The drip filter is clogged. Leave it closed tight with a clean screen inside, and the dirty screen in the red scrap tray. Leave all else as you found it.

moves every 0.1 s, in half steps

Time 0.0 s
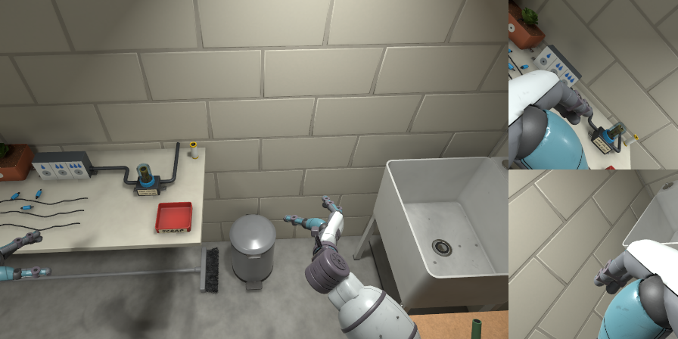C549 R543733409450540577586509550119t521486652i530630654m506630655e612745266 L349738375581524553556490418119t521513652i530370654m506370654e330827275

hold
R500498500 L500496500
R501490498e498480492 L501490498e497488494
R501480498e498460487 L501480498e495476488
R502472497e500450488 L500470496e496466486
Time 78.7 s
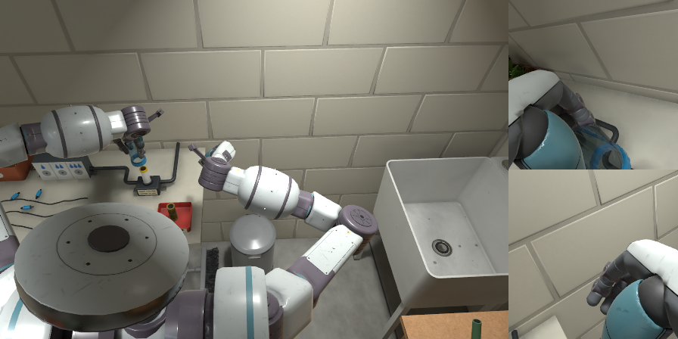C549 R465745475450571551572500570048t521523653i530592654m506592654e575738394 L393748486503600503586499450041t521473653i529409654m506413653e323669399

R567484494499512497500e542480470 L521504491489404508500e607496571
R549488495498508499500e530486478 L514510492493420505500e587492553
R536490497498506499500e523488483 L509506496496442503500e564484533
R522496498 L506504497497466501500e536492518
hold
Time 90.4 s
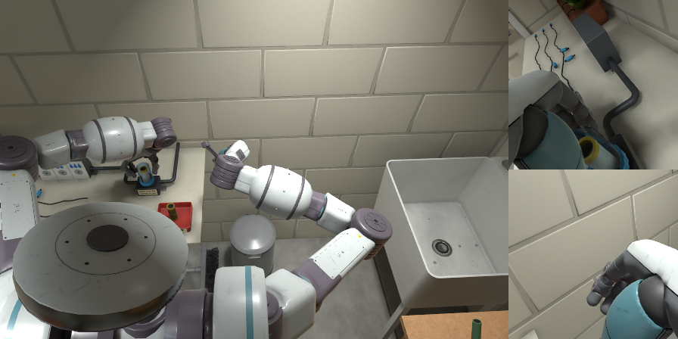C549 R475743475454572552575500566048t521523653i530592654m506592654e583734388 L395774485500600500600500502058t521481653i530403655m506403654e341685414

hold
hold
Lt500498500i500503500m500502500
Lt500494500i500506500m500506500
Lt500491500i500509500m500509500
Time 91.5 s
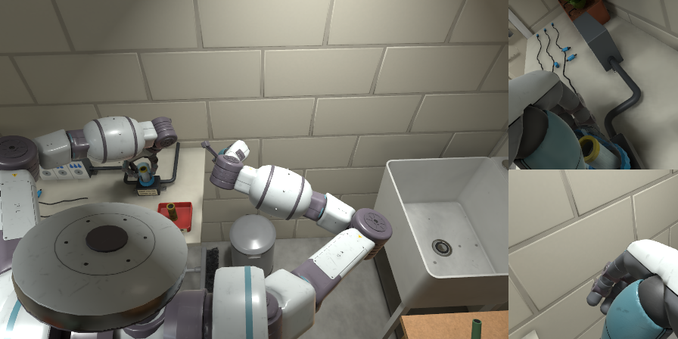C549 R475743474454572552575500566048t521523653i530592654m506592654e583734388 L395775485500600500600500502043t522474653i530410655m505411654e342686414

L500500500500528500500t503464489i499526493m501513497
L500500500501554498500e465480481
L498500499501580498500
L500500500501598498500t504464489e429472454
L499500502501606498500
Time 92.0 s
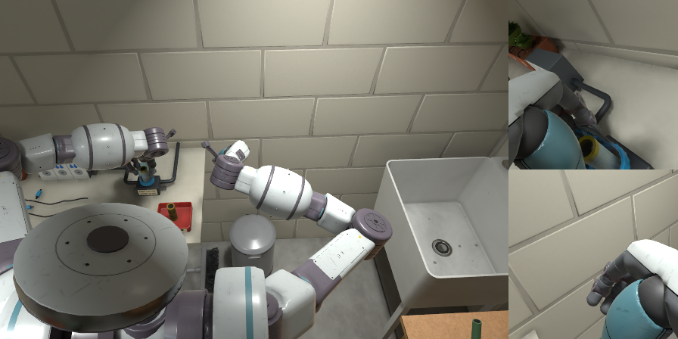C549 R475742474454572552575500566048t521523653i530592654m506592654e583734388 L395774485500600499586500449042t521474653i531410655m506411654e331681408

L500502500501608498500e414484436
L500500500502608497500
L500500500500608496500e420496430
L502500501500602496500
L502500501502594497500e457482453
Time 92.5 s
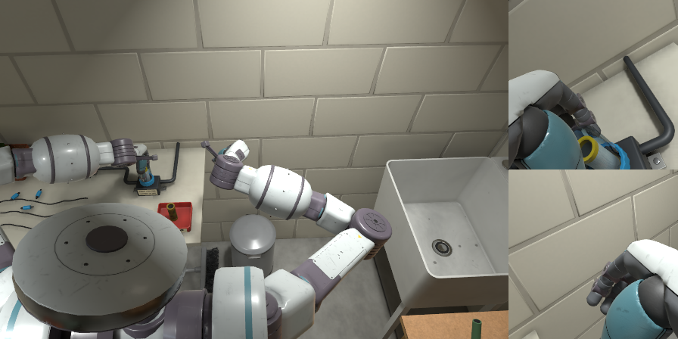C549 R475742474454572552575500566048t521523653i530592654m506592654e583734388 L395775484499600499506500400042t521474653i531411655m506411654e312678392

L502500501500578496500
L502500501499560497500e492478486
L502500501499552497500
L502500501499550497500
L502500501499548497500e502498501
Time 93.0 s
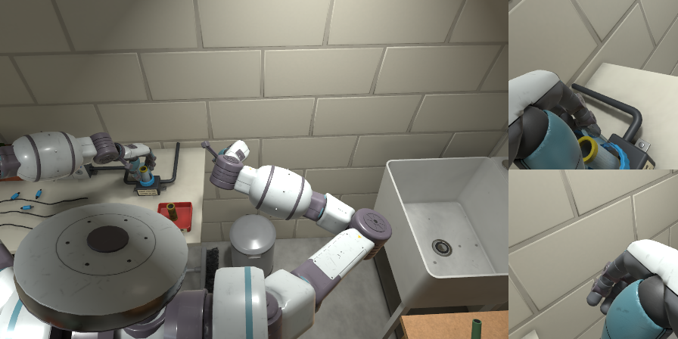C549 R475742474454572552575500566048t521523653i530592654m506592654e583735389 L395775484499600500450500414042t520474653i531411655m506411655e308674387

L502500501499544497500e504502505
L503500502498544499500t506463489m501512496
L503498502500544500500
L503498502499546497500e494554503
L504498500499552497500
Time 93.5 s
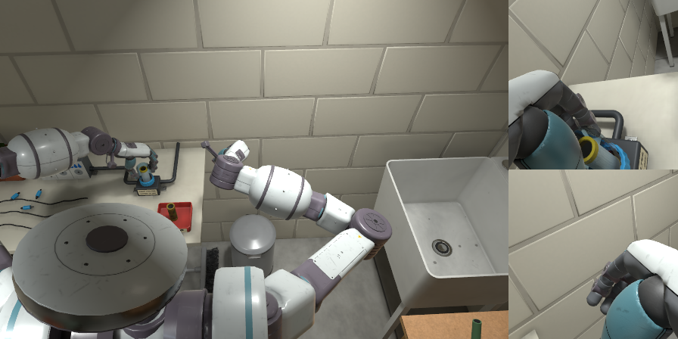C549 R475743474454572552575500566048t521523653i530592654m506592654e583734388 L395775484499600500419500441042t521474653i531411655m506412654e307681388

L504498500498560499500
L504498500498564499500e519554524
L504498500498574499500
L504498500500586500500e551540551
L504498500498596499500e571530565
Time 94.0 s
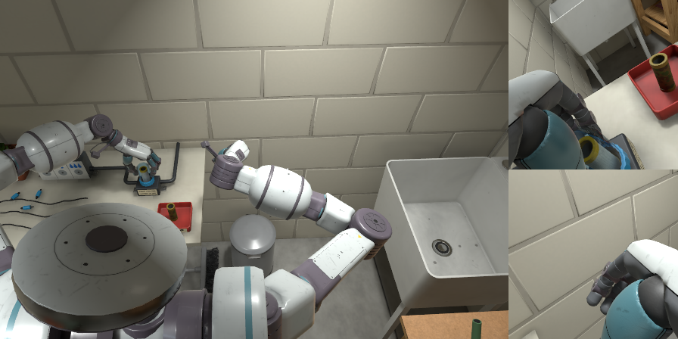C549 R475742474454572552575500566048t521523653i530592654m506592654e583734388 L395775484499600501400499501042t522474653i531411655m506412654e314694395

L504498500498604499500
L504498500497608501500e599514573
L505498498499610502500
L504498497499610502500e602498564
L503498499498608503500
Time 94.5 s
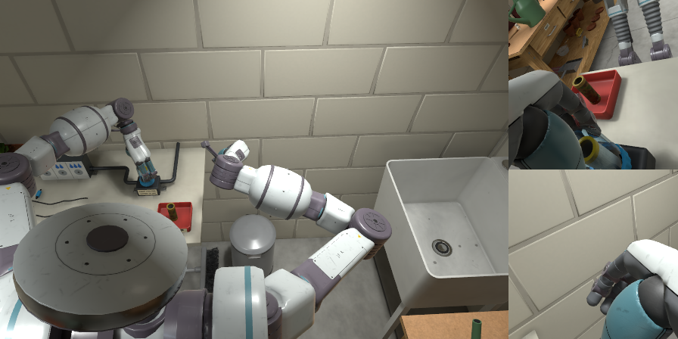C549 R475743475454572552575500566048t521523653i530592654m506592654e583734388 L395775484502600502444500583042t523474653i531411655m506412654e336698412

L503500499498608503500e588486544
L503500499498610503500
L503498499500594504500e548478520
L503498499500552504500
hold
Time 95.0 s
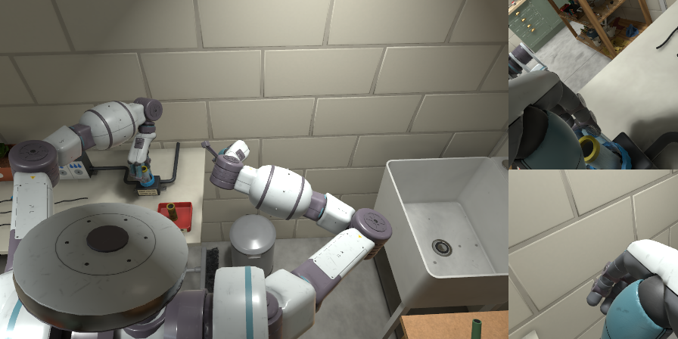C549 R475742474454572552575500566048t521523653i530592654m506592654e583734388 L395775484502600501522499598042t524474653i531411655m506412654e350694419

L500498500498502503500
hold
hold
hold
Lt502469492i498521495m500509497
Lt500487498i499509499m500504499
